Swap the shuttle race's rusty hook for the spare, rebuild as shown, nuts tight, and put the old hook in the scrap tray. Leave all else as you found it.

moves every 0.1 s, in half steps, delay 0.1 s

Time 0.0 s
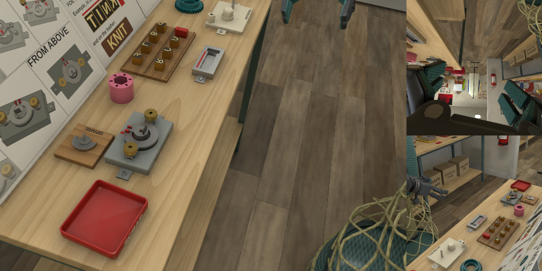C547 R565602435475552418589480460112e662496525

hold
B500500503
B500500512
B500500524
R498500496 B500500536
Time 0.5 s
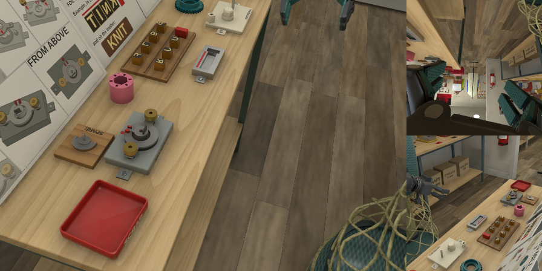C547 R564601432477552418590480462112e660496525

R498500496 B500500546
B500500555
B500500563
R500500497 B500500569
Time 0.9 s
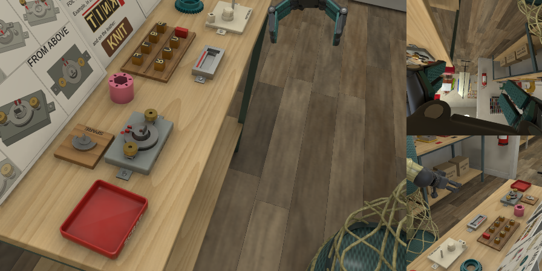C547 R556601413490552415595480476112e639496520

B500500573
R500500497 B500500576
B500500577
B500500575
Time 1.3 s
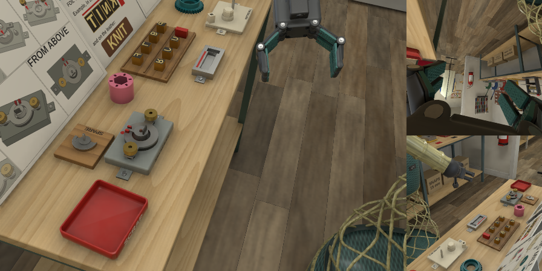C547 R550602382509552415598480498112e607496505

B500500572
B500500566
B500500559
B500500550
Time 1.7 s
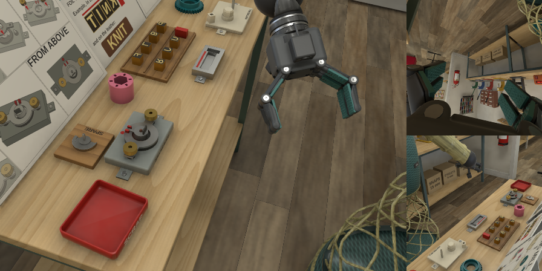C547 R550602353527552419596480519112e580496485

B500500540
R500498503 B500500529
B500500517
R500500503
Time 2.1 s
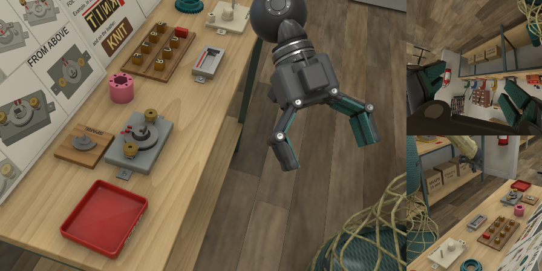C547 R553601337536552422593480530112e566496469

R500500503
hold
hold
R488500506505498511500
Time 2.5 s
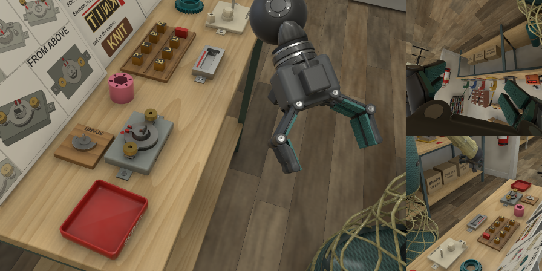C547 R553602338536552422593480530112e565496469

R475500514508496523500
R463498520512494531500
R454498526516492539500
R439498532519490541500
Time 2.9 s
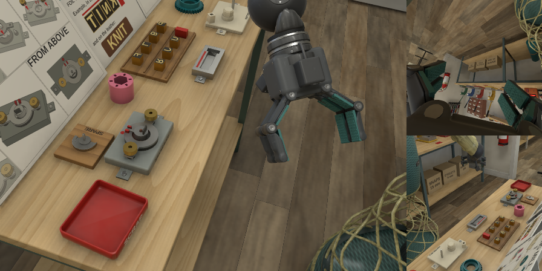C547 R547602342528563427594495533112e570489467

R430496538519490541500
R428498541521490540500
R426498540521488540500
R427498539523486539500
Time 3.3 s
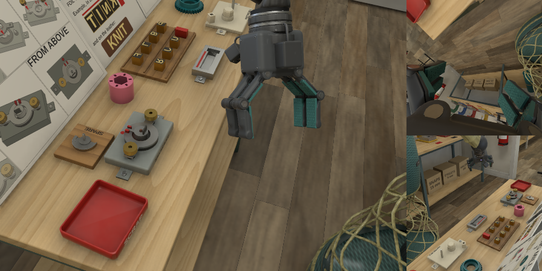C547 R530601352510580441588521543112e581475456

R426500540525486538500
R425502542525486538500
R424502543525486538500
R424504543527486537500
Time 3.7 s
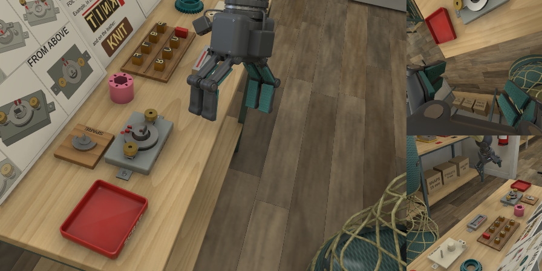C547 R516601360494589454576534555112e585470446

R426504540529486536500
R429506537530486534500
R433508538530486534500
R442510532531486532500
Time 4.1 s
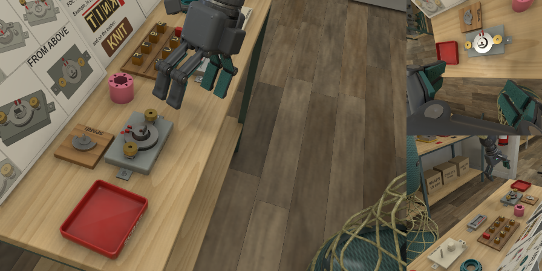C547 R499603369475592471559538571112e587465431

R453510527530486530500
R463510520526488526500
R471512516519492519500
R483514510512496511500
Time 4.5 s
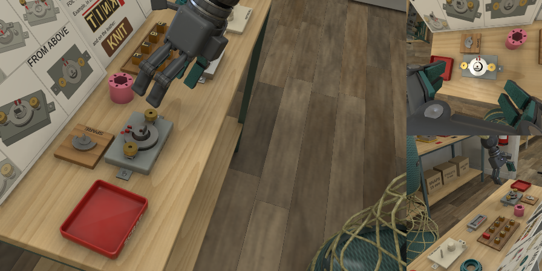C547 R490605374459590485544534583112e589464412

R492514501
R497508498
hold
hold
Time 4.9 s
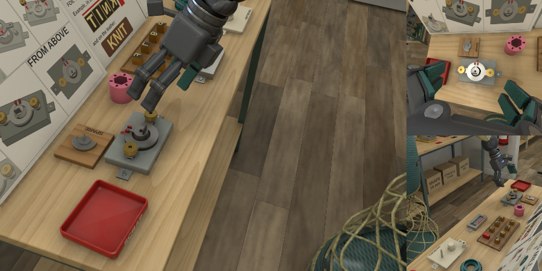C547 R488607375456589488542532585112e588465405

hold
hold
R494506498503498492460
R488512496506494485460
R480518493511490478460e457526521
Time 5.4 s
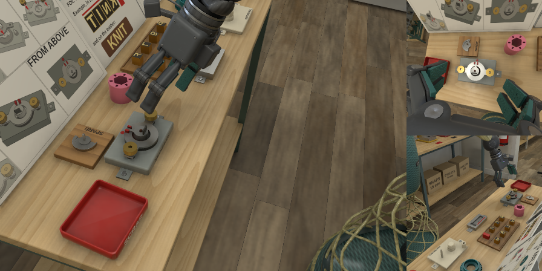C547 R487608375460591489543529586100e587466406

R477522491512488474460e447534521
R476524492510486473464
R479528492510486473500
R482530494510486473500
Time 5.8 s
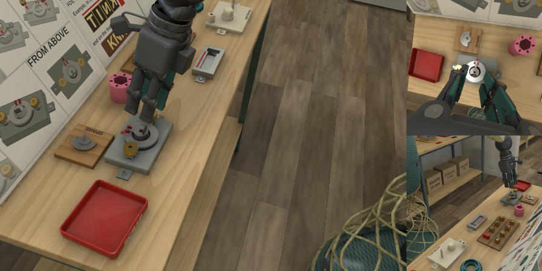C547 R482613373479598494538514591035e576473410

R486528495510486473500
R494524495506488478500
R498522499505492484500
R500516500
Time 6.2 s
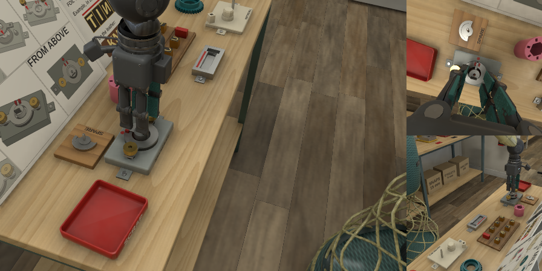C547 R480620373500600500530500595035e563485411

R501512498
R501506498
hold
hold
